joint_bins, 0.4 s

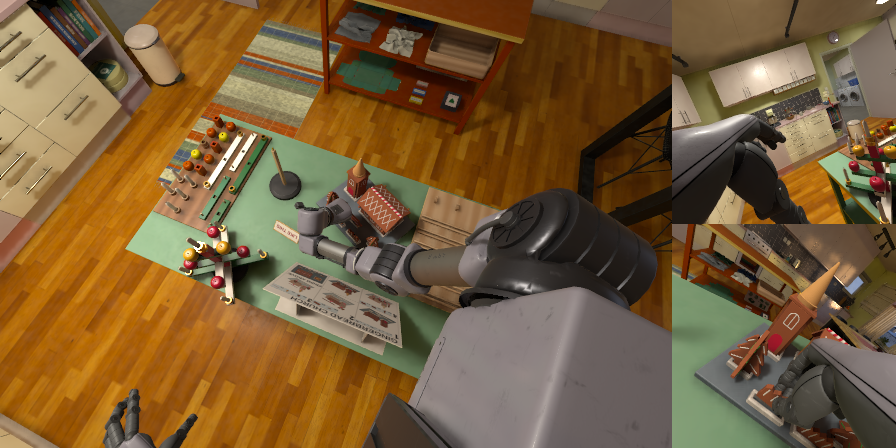R joints 12 0 45 -42 -76 124, 390 -388 64, -3 -9 -100, -28 -96 9, 2, tips 15 37 124, 21 54 125, 5 54 125, -12 43 55, -28 40 51. L joints -29 6 140 13 -43 10, 394 238 394, 50 -28 -82, -87 -9 -49, 96, tips 15 12 123, 26 -105 124, 5 -106 125, -16 -106 122, -40 -102 103. Torso joints 714. Base. Head -59 69. Camera 189 -48 1001, 19 -31 -93, -85 -52 0

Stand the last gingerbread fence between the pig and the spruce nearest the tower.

125 131 135 138 130 118 1 128 128 128 128 128 128 128 128 128 128 128 128 128 128 128 128 128 128 128 128 128 255 128 128 128 128 128 128 128 128 128 128 128 128 128 128 128 128 128 128 128 128 128
